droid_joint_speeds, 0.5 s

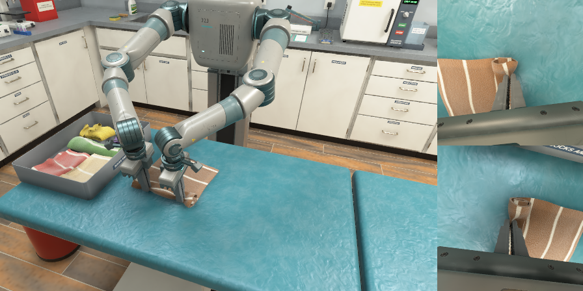R joints 74 8 -92 50 86 -84 -48, 704 -66 21, -16 0 -99, -99 0 16, 5. L joints 76 8 -96 48 90 -82 -50, 711 73 23, -16 0 -99, 99 0 -16, 4. Torso joints 696. Base. Camera 1352 409 724, -79 -25 -56, -32 95 3

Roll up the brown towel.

[0.05, 0.33, -0.12, 0.96, -0.59, 0.28, 0.76, 0.96, 0.12, 0.34, -0.19, 1.01, -0.60, 0.36, 0.84, 0.96, 0.001, 0.000, 0.000, 0.000]
